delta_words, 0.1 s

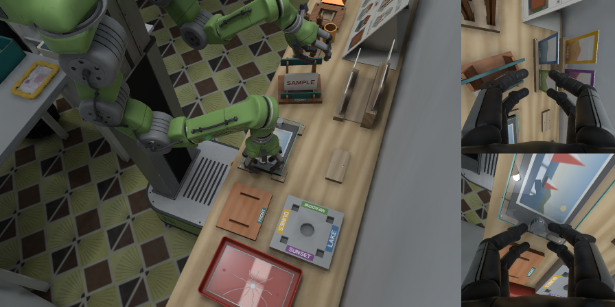R -3 935 496, 0 100 -5, 100 0 8, 31, tips 18 -24 147, 18 24 147, -18 23 146, -18 -23 146. L 186 795 797, 57 82 7, 78 -50 -38, 32, tips 19 24 147, 18 -24 147, -18 -24 146, -18 24 146. Base. Camera 986, -10 86 50, 99 11 0

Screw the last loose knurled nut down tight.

R right 9 away 4 ccw 31 open 1t500500500i500500500m500500500r500500500 L right 0 open 1t500501500i500500500m500501500r500499500 B500500500
